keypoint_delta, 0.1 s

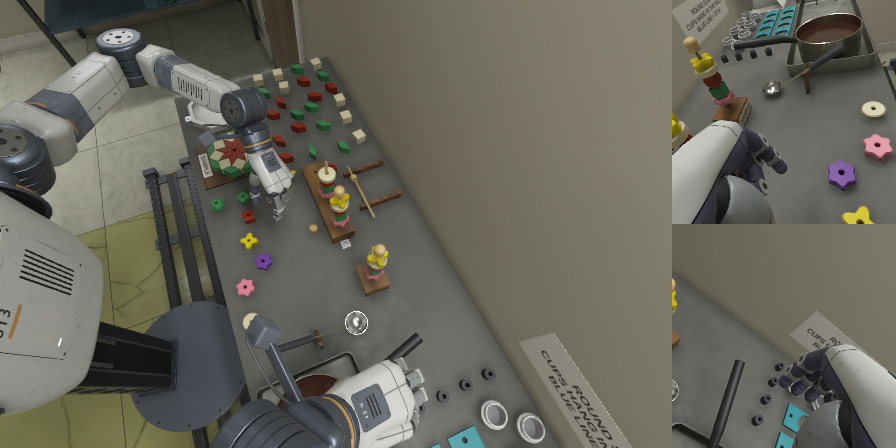R 38 495 2, 0 100 0, 93 0 37, 70, tips 15 5 124, 21 89 126, 4 90 126, -12 90 121, -28 92 108. L -167 656 370, -24 93 -28, -74 1 67, 34, tips 15 -13 125, 15 -80 125, 6 -43 74, -9 -40 65, -22 -39 59. Camera 773, -1 89 45, 100 1 0

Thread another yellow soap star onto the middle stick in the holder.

R500500500496500498504500501t500500501i500500500m500500500r500500500l500500500 L472541484493497497492498496t500500500i500500500m500499500r500499500l500500500
